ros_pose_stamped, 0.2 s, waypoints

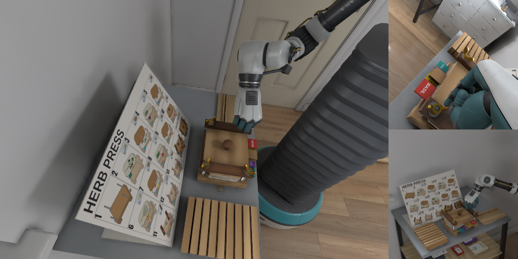R 435 -257 123, 0 2 -100, 70 72 1, 0, tips 21 44 80, 18 42 122, 7 44 74, -10 41 66, -22 39 60. Base. Camera 841 -140 608, -46 -37 -80, -70 71 8
pose: {position: {x: 0.4348, y: -0.2574, z: 0.1228}, orientation: {x: -0.377, y: -0.926, z: -0.008, w: 0.003}}
gripper: {position: 0.0000}
thumb: {thumb_x: 0.0209, thumb_y: 0.0438, thumb_z: 0.0803}
index: {index_x: 0.0183, index_y: 0.0418, index_z: 0.1221}
middle: {middle_x: 0.0065, middle_y: 0.0436, middle_z: 0.0744}
ring: {ring_x: -0.0100, ring_y: 0.0405, ring_z: 0.0662}
little: {little_x: -0.0225, little_y: 0.0386, little_z: 0.0601}
base: {forward: 0.0000, left: 0.0000, turn_left: 0.000}

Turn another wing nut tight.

pose: {position: {x: 0.4583, y: -0.2574, z: 0.1386}, orientation: {x: -0.385, y: -0.923, z: -0.003, w: 0.002}}
thumb: {thumb_x: 0.0213, thumb_y: 0.0442, thumb_z: 0.0802}
index: {index_x: 0.0211, index_y: 0.0312, index_z: 0.1165}
middle: {middle_x: 0.0065, middle_y: 0.0430, middle_z: 0.0750}
ring: {ring_x: -0.0100, ring_y: 0.0401, ring_z: 0.0668}
little: {little_x: -0.0225, little_y: 0.0386, little_z: 0.0602}
